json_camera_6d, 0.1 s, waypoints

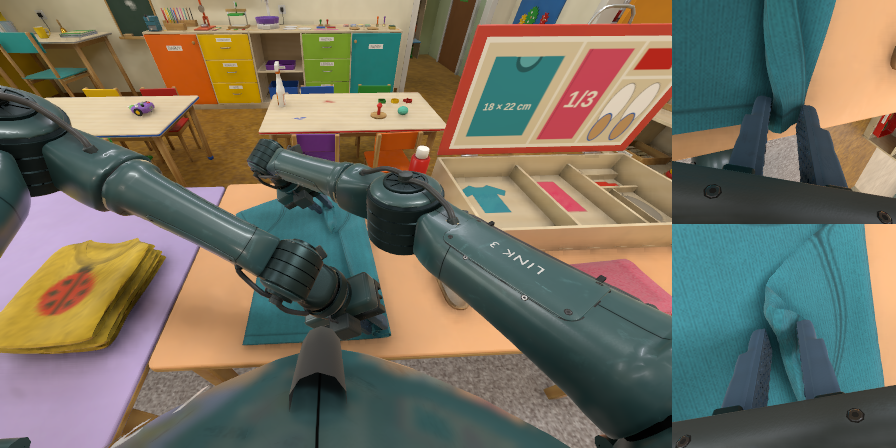R -34 -46 640, 48 39 79, 86 -40 -33, 21. L 65 173 420, 57 56 60, 82 -44 -37, 21. Base. Head -3 45. Camera 449, 0 -71 -71
{"right": {"position": [-0.034, -0.046, 0.640], "rotation": [-0.184, -0.833, 0.522, 0.857, -0.396, -0.330], "gripper": 0.021}, "left": {"position": [0.065, 0.173, 0.420], "rotation": [-0.056, -0.701, 0.711, 0.820, -0.438, -0.368], "gripper": 0.021}, "base": [0.000, 0.000, 0.000], "head": [-0.051, 0.787]}

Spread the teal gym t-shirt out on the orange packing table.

{"right": {"position": [-0.036, -0.048, 0.638], "rotation": [-0.180, -0.839, 0.513, 0.866, -0.383, -0.323], "gripper": 0.030}, "left": {"position": [0.063, 0.172, 0.419], "rotation": [-0.055, -0.701, 0.711, 0.819, -0.439, -0.370], "gripper": 0.027}, "base": [0.000, 0.000, -0.001], "head": [-0.033, 0.787]}
